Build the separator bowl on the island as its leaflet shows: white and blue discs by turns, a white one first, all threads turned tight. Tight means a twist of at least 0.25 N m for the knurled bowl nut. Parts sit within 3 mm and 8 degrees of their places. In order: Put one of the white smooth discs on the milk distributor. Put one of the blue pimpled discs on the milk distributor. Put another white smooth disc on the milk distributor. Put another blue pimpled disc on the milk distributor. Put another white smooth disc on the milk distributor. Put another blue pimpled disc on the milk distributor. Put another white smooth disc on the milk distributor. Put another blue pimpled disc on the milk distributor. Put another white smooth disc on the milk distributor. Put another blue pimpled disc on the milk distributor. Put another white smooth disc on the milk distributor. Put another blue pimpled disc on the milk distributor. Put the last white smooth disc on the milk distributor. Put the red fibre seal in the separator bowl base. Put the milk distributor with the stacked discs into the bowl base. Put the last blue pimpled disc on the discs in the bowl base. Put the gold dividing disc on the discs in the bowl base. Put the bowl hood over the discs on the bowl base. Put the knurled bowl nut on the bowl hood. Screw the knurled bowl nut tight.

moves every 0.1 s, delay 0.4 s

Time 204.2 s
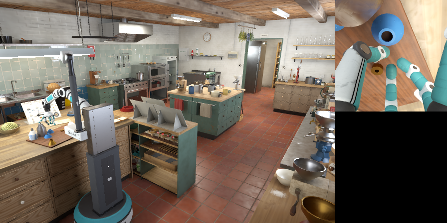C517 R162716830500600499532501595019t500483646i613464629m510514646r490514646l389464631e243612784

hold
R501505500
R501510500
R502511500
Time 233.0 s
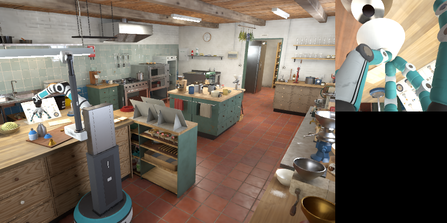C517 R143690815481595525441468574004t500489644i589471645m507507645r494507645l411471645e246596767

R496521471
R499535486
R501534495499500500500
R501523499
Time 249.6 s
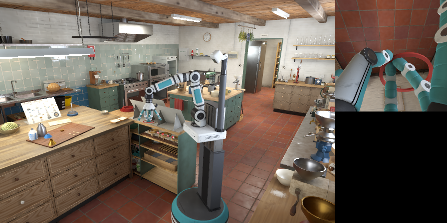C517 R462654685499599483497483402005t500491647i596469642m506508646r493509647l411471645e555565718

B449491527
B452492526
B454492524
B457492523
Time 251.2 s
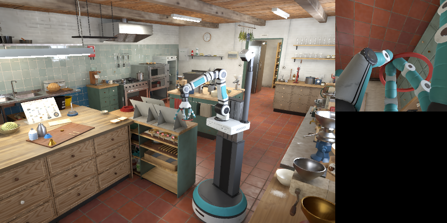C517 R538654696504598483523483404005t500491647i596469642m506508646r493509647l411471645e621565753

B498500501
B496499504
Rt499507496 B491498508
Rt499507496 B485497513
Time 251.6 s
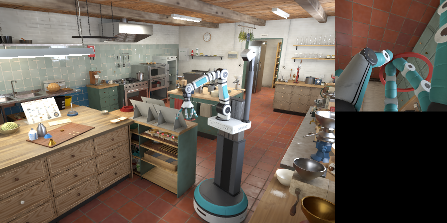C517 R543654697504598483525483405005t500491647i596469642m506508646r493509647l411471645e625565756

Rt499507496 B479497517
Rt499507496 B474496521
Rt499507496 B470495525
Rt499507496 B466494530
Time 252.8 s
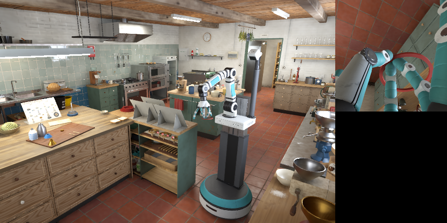C517 R583654703507599484544483412004t500491647i596469642m506508646r493509647l411471645e650565776

Rt499507496 B434486556
Rt499507496 B433486558
Rt499507497r503496498 B432485560
Rt499507497 B430485561
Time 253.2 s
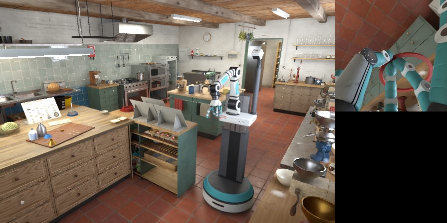C517 R613654713510599486557483420004t500491647i596469642m506508646r493509647l411471645e667565796

Rt499507496 B429485561
Rt499507496 B429485561
Rt499507496 B429485561
Rt499507496r502495497 B429485560
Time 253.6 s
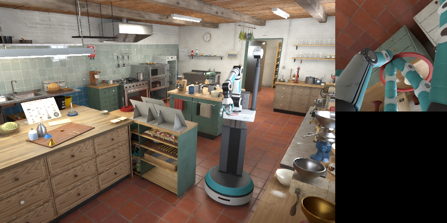C517 R645654731512599488571483431005t500491647i596469642m506508646r493509647l411471645e683565821

Rt499507496 B430485560
Rt499507496 B432485559
R499499501t499507496 B433486558
Rt499507496 B435487556
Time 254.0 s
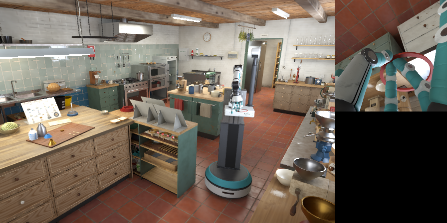C517 R674654755514599490582483446004t500491647i596469642m507508646r494509648l411471645e694565851

Rt499507496 B437487554
Rt499507496 B440487552
Rt499507496 B442488550
Rt499507496m496493496 B446489547
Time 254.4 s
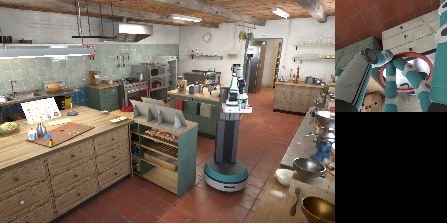C517 R697654783516599493591483462004t500491647i596469642m507508646r493509647l411471645e700565881

Rt499507496 B450490543
Rt499507496 B453491540
Rt499507496 B457492537
Rt499507496 B462493533
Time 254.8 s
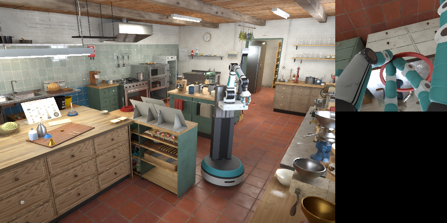C517 R713654810517599496596483477004t500491647i596469642m507508646r493509647l411471645e700565908

Rt499507496 B466494529
Rt499507496 B471495525
Rt499507496 B476496520
Rt499507496 B481497516
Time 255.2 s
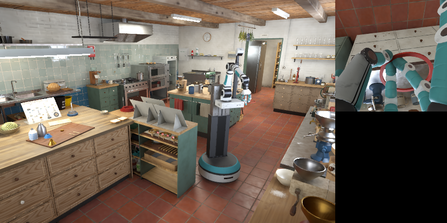C517 R722653833517599498598483489004t500491647i596469642m507508647r493509647l411471645e697565929

Rt499507496 B486498512
Rt499507496 B491498508
Rt499507496
Rt499507496
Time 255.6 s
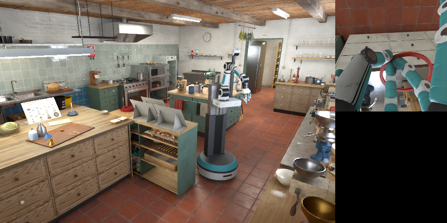C517 R726653847517598499598483496004t500491647i596469642m507508647r493509647l411471645e694565942

Rt499507496
Rt499507496
Rt499507496
Rt499507496
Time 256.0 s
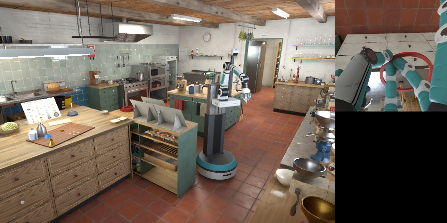C517 R727653851517598499598483498004t500491647i596469642m507508647r493509647l411471645e692565946

Rt499507496
Rt499507496
Rt499507496
Rt499507496
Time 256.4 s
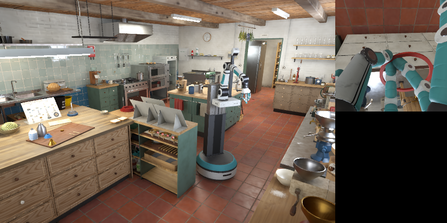C517 R727654850517598499598483498004t500491647i596469642m507508647r493509647l411471645e692565946

Rt499507496
Rt499507496 B499499500
Rt499507496 B496498500
Rt499507496 B492496501
Rt499507496 B489494501
Rt499507496 B486492501
B483491501
B480489501
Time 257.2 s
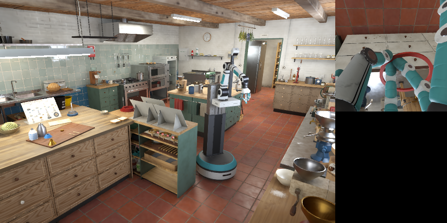C517 R726654851517599499598483498004t500491647i596469642m507508647r493508647l411471645e692565947

B478487502
B475486502
B471485502
B468483502
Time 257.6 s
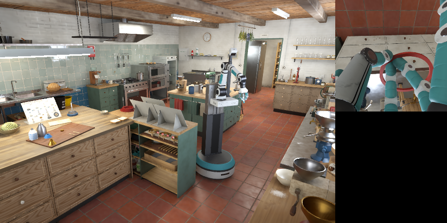C517 R721654856517599499598483498004t500491647i596469642m507508647r493508647l411471645e687565951

B466481503
B463479503
B460478503
B458477503
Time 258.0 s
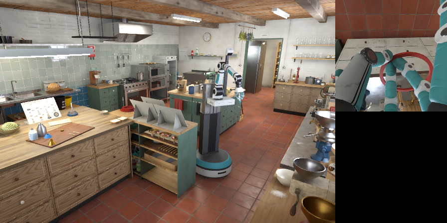C517 R712654866517599500599483499004t500491647i596469642m507508647r493508647l411471645e677565960

B456476503
B454474503
B451473504
B449472504
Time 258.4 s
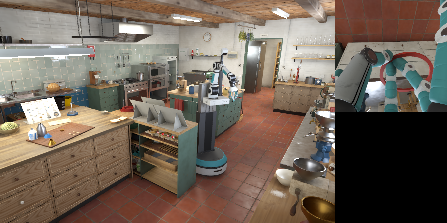C517 R698654879517599500598483500004t500491647i596469642m507508647r493508647l411471645e664565972

B447471504
B445469504
B444469504
B443468504
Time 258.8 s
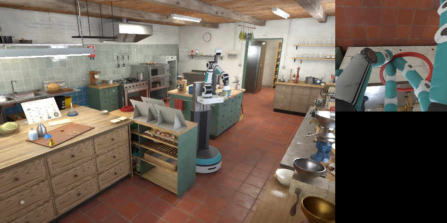C517 R681654895517599500599483501004t500491647i596469642m507508647r493508647l411471645e646565988

B441467504
B439466504
B438466505
B437466505
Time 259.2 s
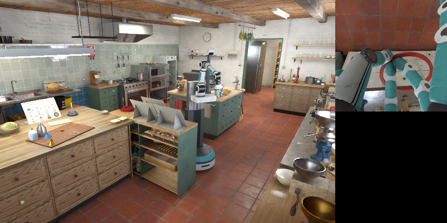C517 R661654914517598500598483502004t500491647i596469642m507508647r493508647l411471645e625565999

B437465505
B436464505
B436464504
B435464504
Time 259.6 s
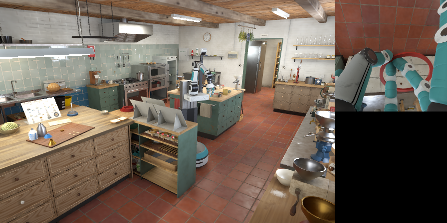C517 R639654935517598500598483503004t500491647i596469642m507508647r493508647l411471645e602565999

B435464505
B435464505
B435464505
B435464505
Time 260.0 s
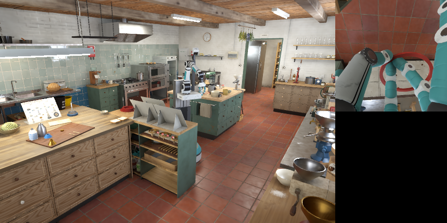C517 R615654956517598501598483505004t500491647i596469642m507508647r493508647l411471645e577565999

B435464505
B436464504
B437465504
B438466505
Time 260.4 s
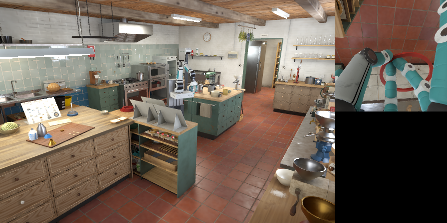C517 R591654977517598501598483506004t500491647i596469642m507508647r493508647l411471645e551565999

B438466505
B439466504
B441467504
B443468504
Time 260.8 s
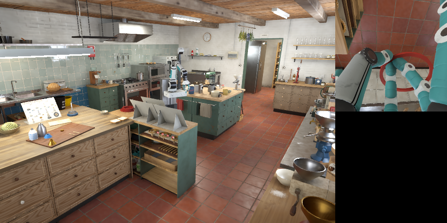C517 R566654997517598501598483507004t500491647i596469642m507508647r493508647l411471645e526565999

B444469504
B446470504
B448471504
B449472504
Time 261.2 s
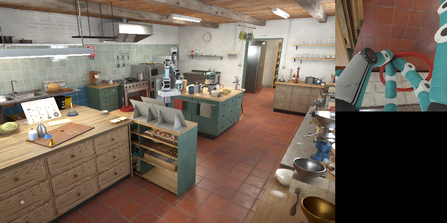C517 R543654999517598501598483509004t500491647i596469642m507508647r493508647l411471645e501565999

B451473504
B454475504
B456476503
B458477503
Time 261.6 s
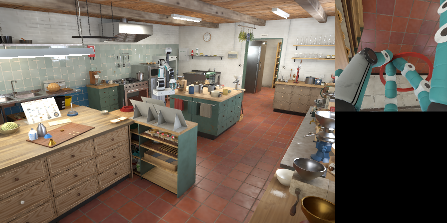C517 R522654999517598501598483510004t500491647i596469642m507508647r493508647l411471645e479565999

B461478503
B464480502
B466482502
B469483503
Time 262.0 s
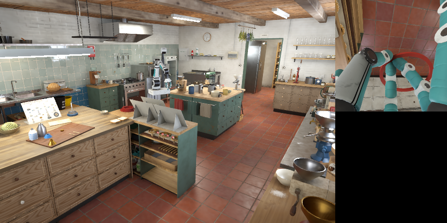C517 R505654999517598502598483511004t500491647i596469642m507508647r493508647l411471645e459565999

B472484502
B475486502
B478488502
B481489501
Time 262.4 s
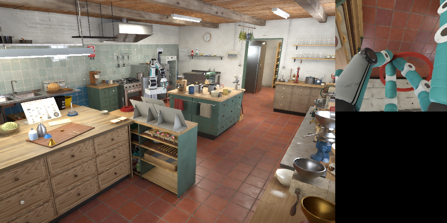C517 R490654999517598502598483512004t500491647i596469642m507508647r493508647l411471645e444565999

Rt499507497m496494496r502494497 B483491501
B486493501
B490494501
B494496501
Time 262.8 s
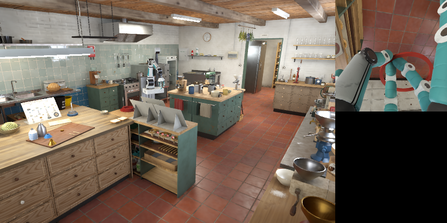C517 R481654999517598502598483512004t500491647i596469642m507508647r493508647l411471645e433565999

Rt499507496 B497498500
B498499500
B498498501
B496497501
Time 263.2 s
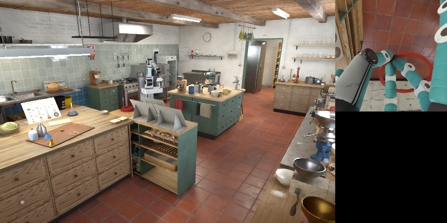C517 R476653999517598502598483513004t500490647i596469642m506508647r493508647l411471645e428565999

B493495502
B490492503
B488490504
B486489505
